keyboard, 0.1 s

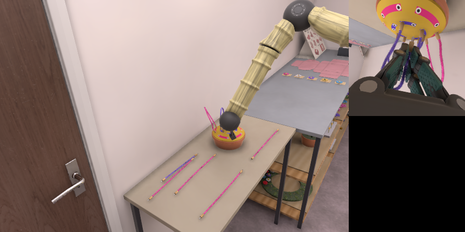R 219 686 1166, 13 52 85, -99 -3 17, 6. Base. Camera 847, -4 48 88, 100 8 0

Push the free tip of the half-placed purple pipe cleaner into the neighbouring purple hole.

> f6 w6 x6
